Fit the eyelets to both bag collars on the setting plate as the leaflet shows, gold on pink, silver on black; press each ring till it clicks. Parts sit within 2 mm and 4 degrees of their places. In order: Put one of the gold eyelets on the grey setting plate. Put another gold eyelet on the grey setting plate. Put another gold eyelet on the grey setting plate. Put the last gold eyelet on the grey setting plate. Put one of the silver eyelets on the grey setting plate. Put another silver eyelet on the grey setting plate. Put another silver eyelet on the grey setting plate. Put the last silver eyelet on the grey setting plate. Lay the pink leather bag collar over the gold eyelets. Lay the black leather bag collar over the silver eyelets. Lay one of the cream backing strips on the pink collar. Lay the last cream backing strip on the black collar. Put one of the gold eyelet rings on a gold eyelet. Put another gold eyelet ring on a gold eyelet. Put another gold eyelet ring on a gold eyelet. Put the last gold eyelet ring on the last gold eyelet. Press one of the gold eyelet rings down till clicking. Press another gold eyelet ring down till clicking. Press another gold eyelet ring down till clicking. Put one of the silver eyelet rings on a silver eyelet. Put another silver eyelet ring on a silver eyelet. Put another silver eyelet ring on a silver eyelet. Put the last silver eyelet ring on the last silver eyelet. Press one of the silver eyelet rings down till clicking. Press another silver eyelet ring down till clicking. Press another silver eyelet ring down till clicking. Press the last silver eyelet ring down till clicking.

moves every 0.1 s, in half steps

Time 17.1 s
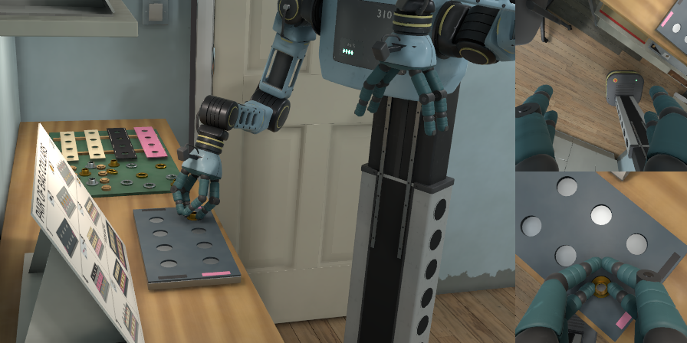C520 R466647594476591465418500557000t519494630i519507630m481515631r481485631e508612682 L556569521500600500428500570112t519566631i519434631m481434631r481566631e631526533

R500498503r500504499
R500496503t500496500i500502499m500499499r500501499
R500494503t500487501i500512501m500506500r500494500
R498490504t500481501i500518501m500511500r500489500
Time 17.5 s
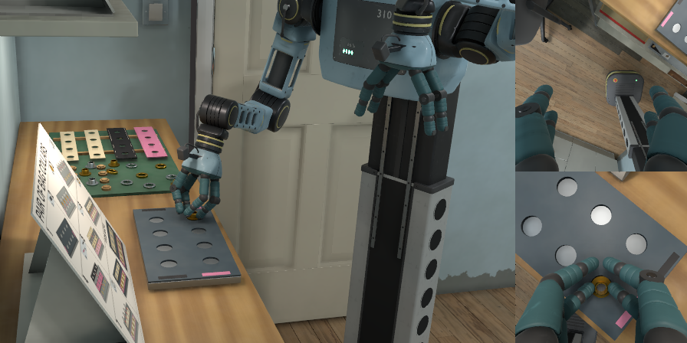C520 R466646594476591465418500557010t519487631i519513631m481518631r481482631e508612682 L556569521500600500428500570112t519566631i519434631m481434631r481566631e631526533

R494476508500502500500t500484500i500517501m500511500r500489500
R481462518500504500500t500490500r500493500e483496502
R453464544500514500500m500503500e480492516
R423476572500524500500e479490530
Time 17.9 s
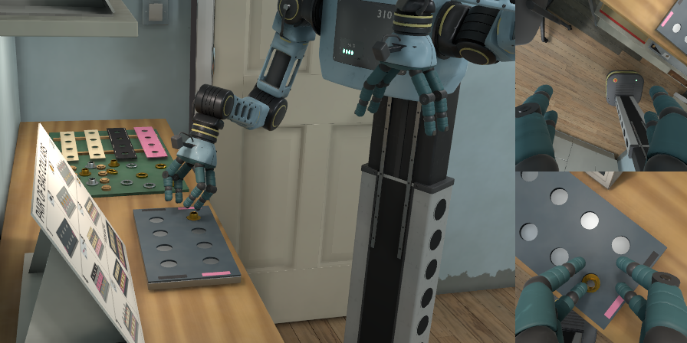C520 R461641598474591466421500561036t519474631i519526631m481527631r481474631e506611683 L556569521500600500428500570112t519566631i519434631m481434631r481566631e631526533

R402488594500532500500e483490538
R389494604500536500500e483490538
R386498607500538500500e482488533
R386498607500540500500
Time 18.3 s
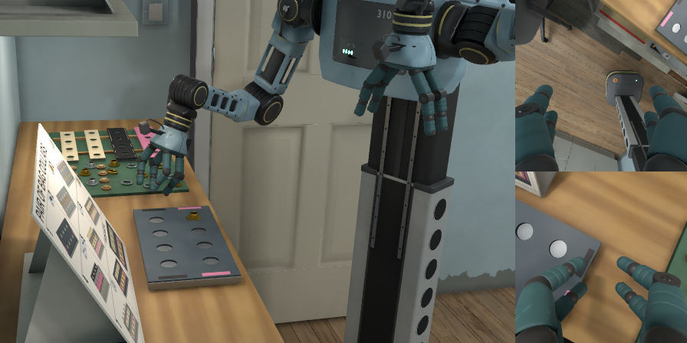C520 R442640616468591472436501576037t519473631i519527631m481526631r481474631e503609690 L556569521500600500428500570112t519566631i519434631m481434631r481566631e631527533

R386500607501540501500
R386500609501540501500
R386500609501538501500
R386498609501538501500e463482510
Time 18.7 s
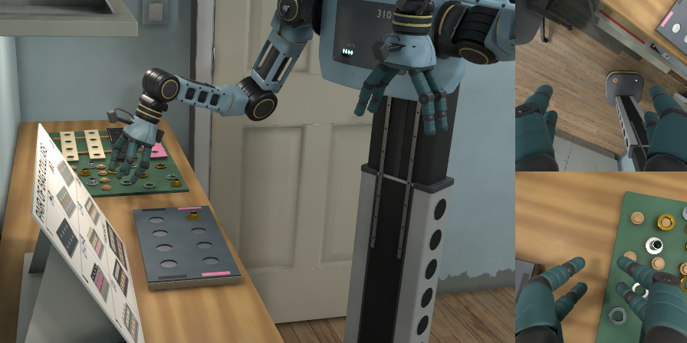C520 R422640634463591480455501589037t519473631i519527631m481526631r481474631e500607693 L556569521500600500428500570112t519566631i519434631m481434631r481566631e631526533

R385498608501538501500e456478506
R385498608501538501500e452476501
R389500604501538501500e451474494
R396504597501536501500e451472491
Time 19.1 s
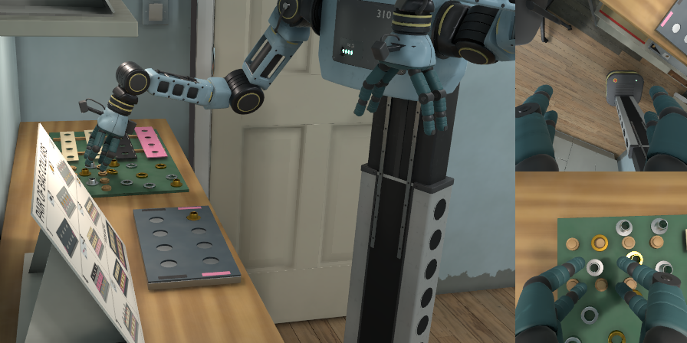C520 R402640652460591489476501597037t519473631i519527631m481526631r481474631e492603694 L556569521500600500428500570112t519566631i519434631m481434631r481566631e631527533

R414508581501530501500
R437510562501522501500
R463506537501514501500
hold
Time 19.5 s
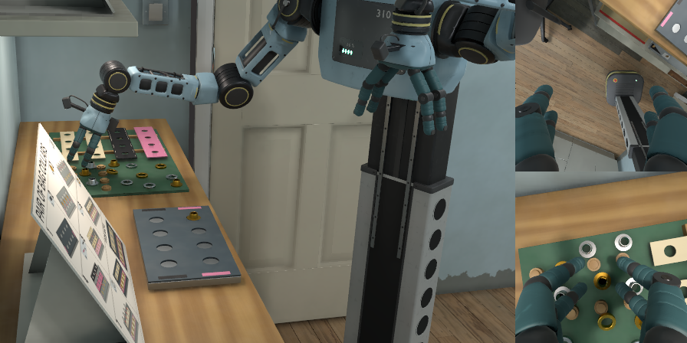C520 R391642662459591494488501599037t519473631i519527631m481526631r481474631e485599692 L556569521500600500428500570112t519566631i519434631m481434631r481566631e631526533

hold
hold
R503500500
hold
hold
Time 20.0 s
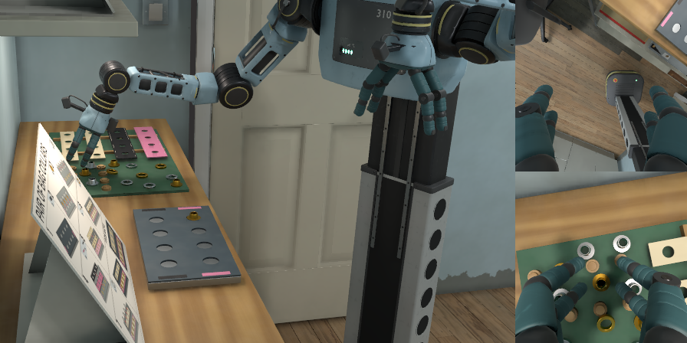C520 R391642662459591495489500599037t519473631i519527631m481526631r481474631e485599692 L556569521500600500428500570112t519566631i519434631m481434631r481566631e631526533

hold
R503500500
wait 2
R503510500t500505500i500495500m500496500r500505500
R503522500
R503532500t500506500i500495500m500496500
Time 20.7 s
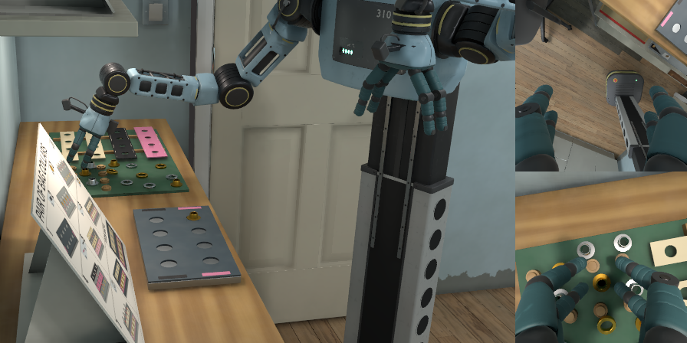C520 R391644662459591495489500599031t519477631i519524631m481524631r481477631e485600692 L556569521500600500428500570112t519566631i519434631m481434631r481566631e631526533

R503532500t500506500i500495500m500496500r500505500
R503524500t500505500i500495500m500496500r500504500
R501516501t500506500i500495500m500496500r500504500
Rt500506500i500495500m500496500r500504500
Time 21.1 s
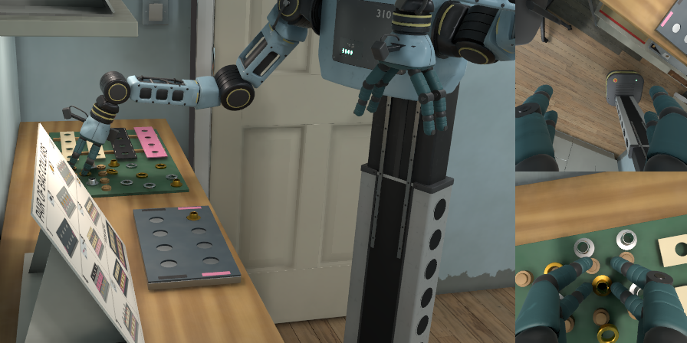C520 R391648662459591495489500599019t519483631i519518631m481520631r481481631e486600691 L556569521500600500428500570112t519566631i519434631m481434631r481566631e631526533

Rt500506500i500495500m500496500r500504500
Rt500506500i500495500m500496500r500504500
R503496500t500506500i500495500m500496500r500505500
R507476496500498500500t500506500i500495500m500496500r500505500
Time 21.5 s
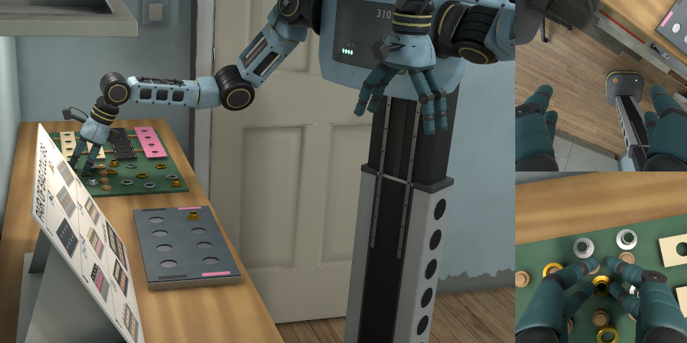C520 R391649662459591495489500599006t519491631i519513631m481517631r481485631e486600691 L556569521500600500428500570112t519566631i519434631m481434631r481566631e631526533

R516458488500494500500t500505500i500495500m500501500r500501500
R541450459499486501500i500495500m500501500r500499500
R570458429499476501500i500495500e528516509
R595472403500468500500t500502499i500497499m500496499r500504499e538522506
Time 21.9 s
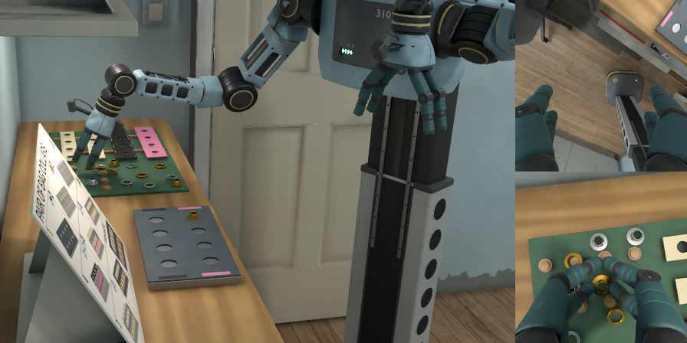C520 R397642656458591492482500598000t519495632i519509632m481518631r481484632e489602692 L556569521500600500428500570112t519566631i519434631m481434631r481566631e631526533

R607486389500464500500t500506497i500493496m500491497r500510497e538524500
R611494385500462500500t500505498i500495497m500493498r500508498e536522491
R611498382499462499500e533520486
R613500383500460497500e529518481
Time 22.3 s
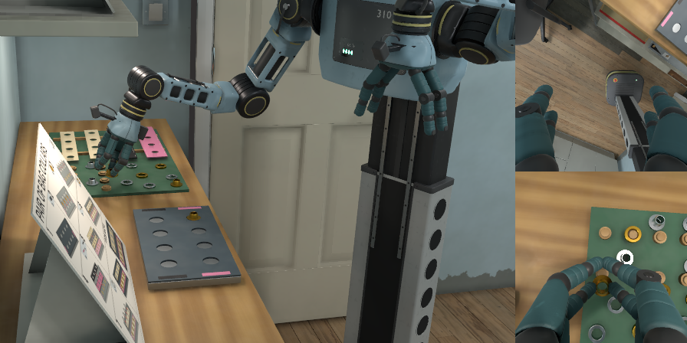C520 R415640637460590484461499592000t519496631i519508631m481517631r481486631e496606692 L556569521500600500428500570112t519566631i519434631m481434631r481566631e631526533

R613500383499460499500e523516475
R613500383499460499500t500503498i500495498e519516471
R613500383499462499500e517512465
R611500382499462499500t500502499i500496498
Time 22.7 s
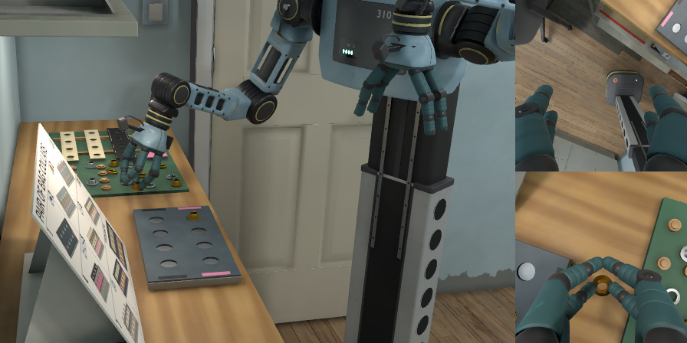C520 R434640616465591476441499581000t519496631i519508631m481517631r481486631e500609688 L556569521500600500428500570112t519566631i519434631m481434631r481566631e631527533

R611498382499460499500
R610498383499460499500
R611498385499460499500
R608500388499462499500
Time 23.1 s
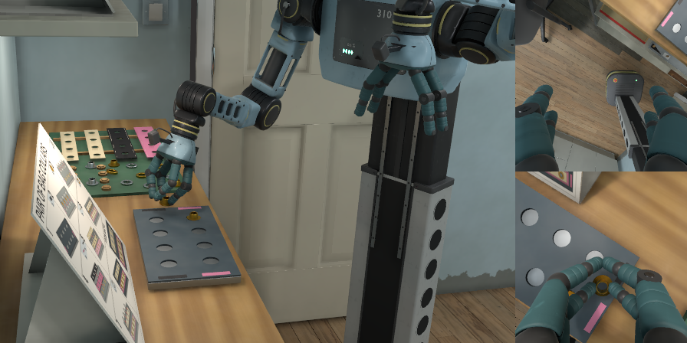C520 R453640596472591469424499565000t519496631i519508631m481517631r481486631e502610679 L556569521500600500428500570112t519566631i519434631m481434631r481566631e631526533

R601500394499464499500e506502439
R585500412499470499500e503498448
R564500434499476499500
R539500463
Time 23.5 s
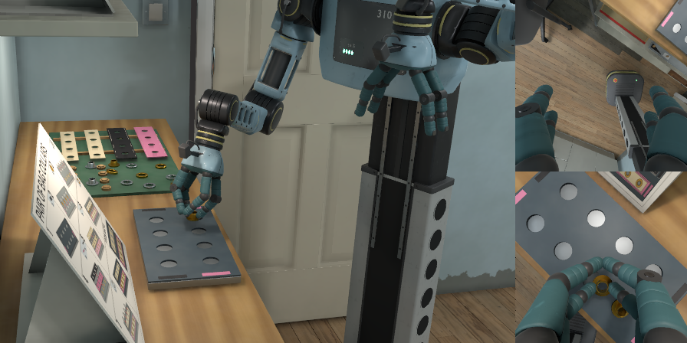C520 R469640579479591465413499550000t519496631i519508631m481517631r481486631e503610669 L556569521500600500428500570112t519566631i519434631m481434631r481566631e631526533

hold
hold
hold
R500500503
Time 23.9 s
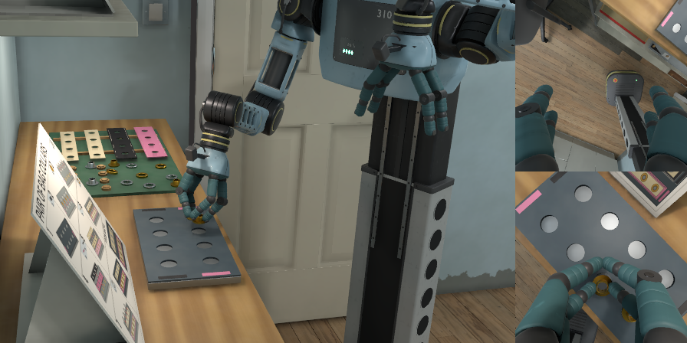C520 R471640577480591463412500548000t519496631i519508631m481517631r481486631e504610668 L556569521500600500428500570112t519566631i519434631m481434631r481566631e631526533

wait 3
R498500504i500497498
hold
hold
Rt500502499
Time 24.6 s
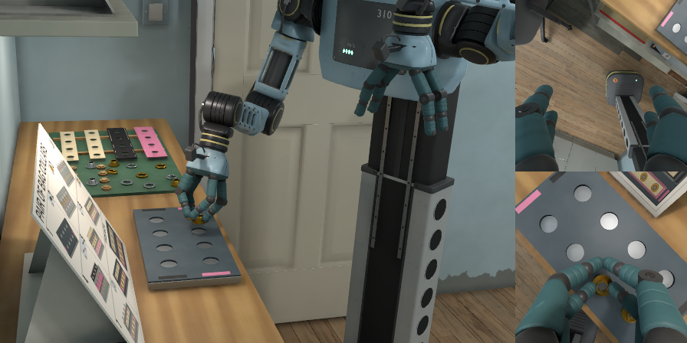C520 R471641577480591463412500548000t519496631i519509630m481517631r481486631e504610668 L556569521500600500428500570112t519566631i519434631m481434631r481566631e631526533

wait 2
R500508503
R500518503
R500526503
R501526501
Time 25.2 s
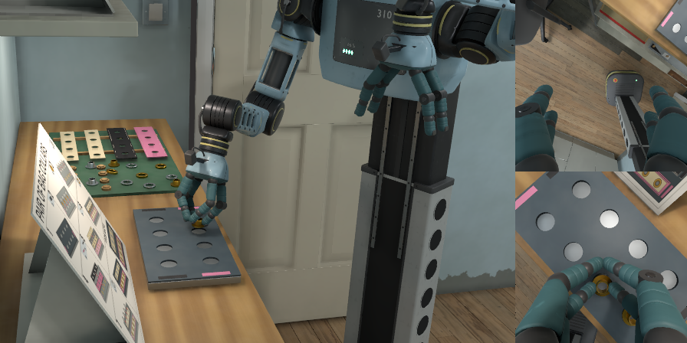C520 R471643577480591463412500548000t519496631i519509630m481517631r481486631e504610669 L556569521500600500428500570112t519566631i519434631m481434631r481566631e631526533

R500522503
R500516503
hold
Rt500501499
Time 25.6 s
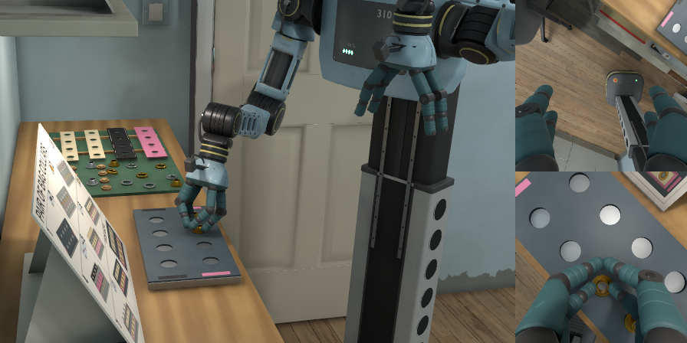C520 R471646577480591463412500548000t519496631i519509630m481517631r481486631e505611669 L556569521500600500428500570112t519566631i519434631m481434631r481566631e631526533

hold
hold
Rt500499499i500498499m500495498r500504498
R501496501t500490501i500507501m500501500r500497499
R501494501t500480501i500516501m500508500r500490500
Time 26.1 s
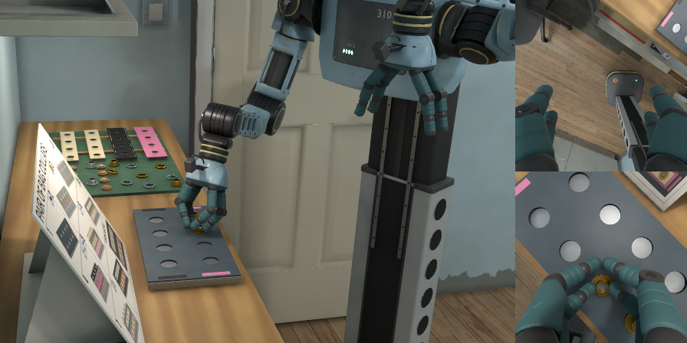C520 R471646577480591463412500548005t519490631i519511630m481517631r481485631e505611669 L556569521500600500428500570112t519566631i519434631m481434631r481566631e631526533

R500490503t500479501i500519501m500510500r500488500
R495476513t500486500i500514500r500487500
R485462528499504501500i500507500r500492500
R463464562499510501500r500497500
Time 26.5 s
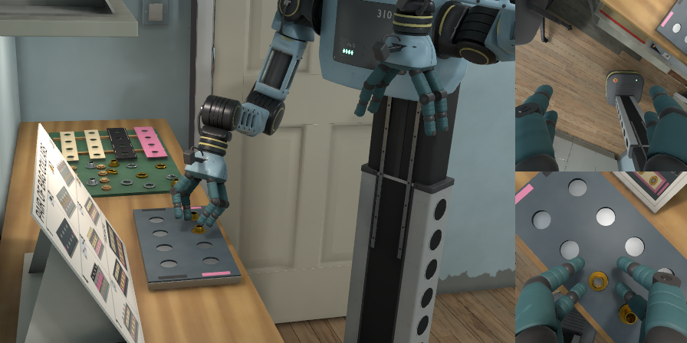C520 R469642580479591463413500549038t519473631i519527631m481526631r481473631e504611670 L556569521500600500428500570112t519566631i519434631m481434631r481566631e631526533

R440476597500516500500
R422488625500520500500t500501500i500499500e486496584
R415494637500522500500e488492593
R412498640500522500500e493486595
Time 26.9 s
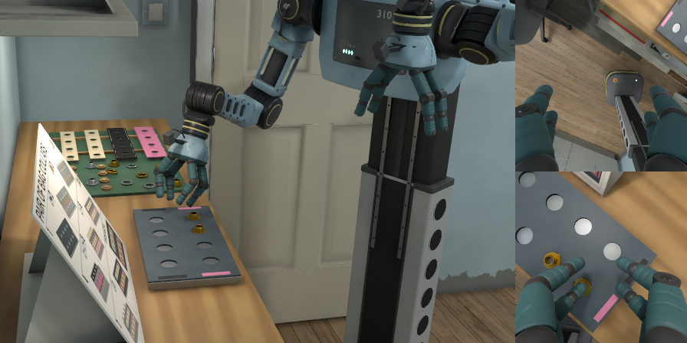C520 R456640600476590465419501558037t519473631i519526631m481527631r481473631e503610684 L556569521500600500428500570112t519566631i519434631m481434631r481566631e631527533

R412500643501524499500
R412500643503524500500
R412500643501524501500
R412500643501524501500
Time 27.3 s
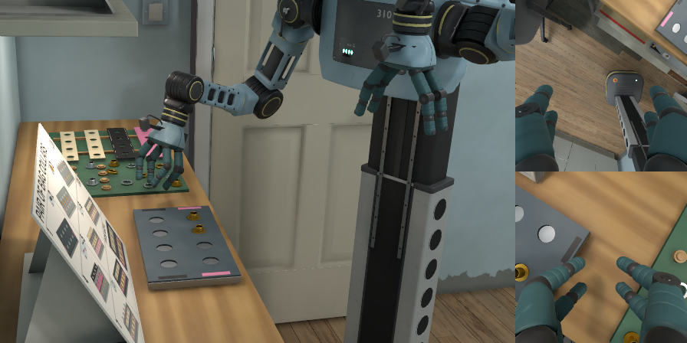C520 R441640624471591469428501569037t519473631i519526631m481527631r481473631e503607698 L556569521500600500428500570112t519566631i519434631m481434631r481566631e631526533

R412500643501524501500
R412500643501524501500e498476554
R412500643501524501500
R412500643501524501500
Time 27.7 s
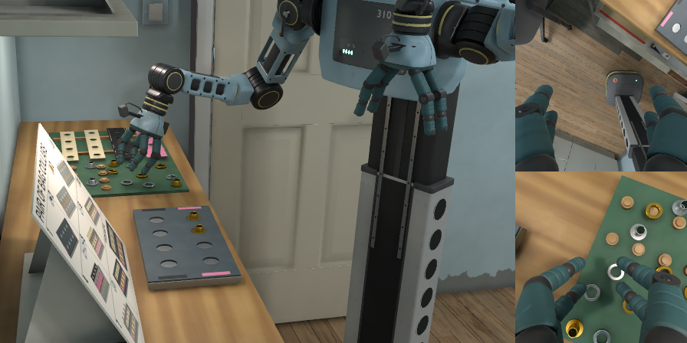C520 R425640649467591473438501578036t519473631i519526631m481527631r481473631e504603708 L556569521500600500428500570112t519566631i519434631m481434631r481566631e631527533

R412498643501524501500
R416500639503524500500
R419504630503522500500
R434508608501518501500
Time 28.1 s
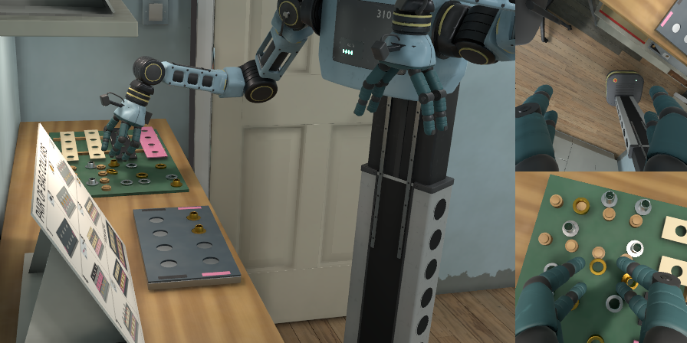C520 R411640672465591478448501586036t519473631i519526631m481527631r481473631e501600712 L556569521500600500428500570112t519566631i519434631m481434631r481566631e631527533

R451510582501514501500
R473508550
R488504525501506501500
hold
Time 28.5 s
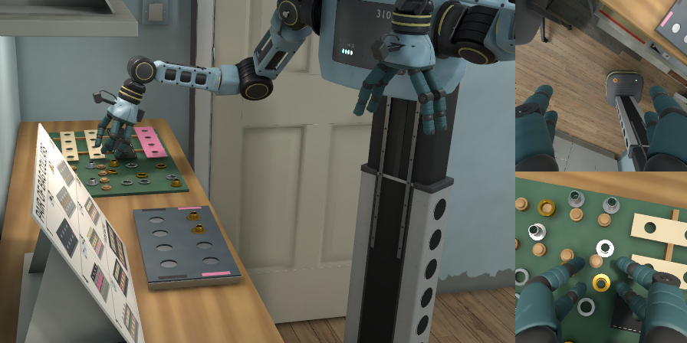C520 R405642680463591480453500588036t519473631i519526631m481527631r481473631e499599713 L556569521500600500428500570112t519566631i519434631m481434631r481566631e631527533

R501500501
R503500500500500500500
hold
hold
R503510500t500505500i500495500m500495500r500505500
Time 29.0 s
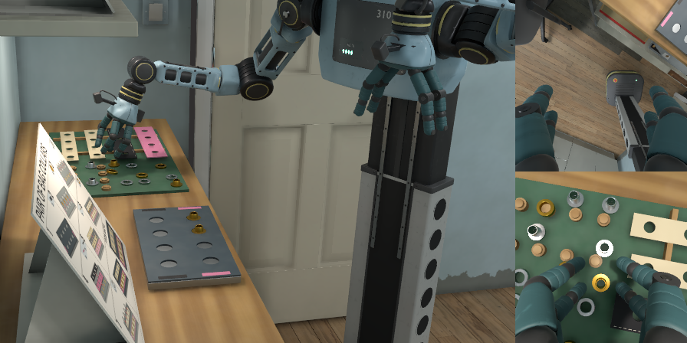C520 R406642680463591480453500588036t519473631i519526631m481527631r481473631e499599713 L556569521500600500428500570112t519566631i519434631m481434631r481566631e631527533

R504522499e503500500
R504532499t500505500i500495500m500495500r500505500
R503532500t500505500i500495500m500495500r500505500
R503526500t500505500i500495500m500495500r500505500
